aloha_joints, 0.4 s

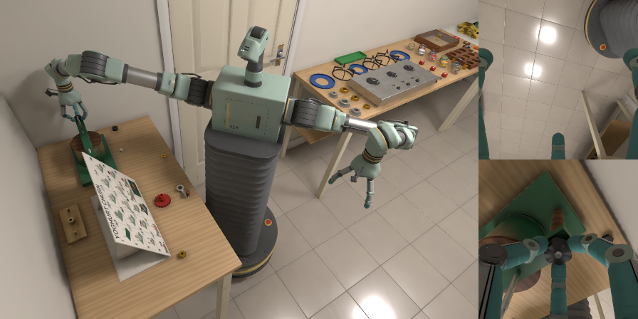R joints 133 54 97 72 29 73 -111, 108 -772 183, 0 0 -100, -92 39 0, 26, tips 0 -21 146, 18 10 146, -18 11 146. L joints 132 96 -100 133 -137 156 -115, 241 440 287, 1 0 -100, 0 -100 0, 142, tips 0 82 147, 71 -41 147, -71 -41 147. Torso joints 429. Base. Camera 994 133 1113, -67 -11 -73, -23 97 7
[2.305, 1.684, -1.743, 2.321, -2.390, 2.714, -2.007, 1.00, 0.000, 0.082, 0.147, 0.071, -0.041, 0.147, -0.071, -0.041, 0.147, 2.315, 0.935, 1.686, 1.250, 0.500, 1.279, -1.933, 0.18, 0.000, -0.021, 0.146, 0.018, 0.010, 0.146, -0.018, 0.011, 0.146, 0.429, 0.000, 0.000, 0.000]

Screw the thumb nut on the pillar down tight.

[2.305, 1.685, -1.743, 2.320, -2.391, 2.715, -2.008, 1.00, 0.000, 0.082, 0.147, 0.071, -0.041, 0.147, -0.071, -0.041, 0.147, 2.203, 0.924, 1.661, 1.255, 0.599, 1.364, -1.591, 0.08, 0.000, -0.009, 0.141, 0.001, 0.003, 0.137, -0.004, 0.000, 0.139, 0.429, 0.000, 0.000, 0.000]
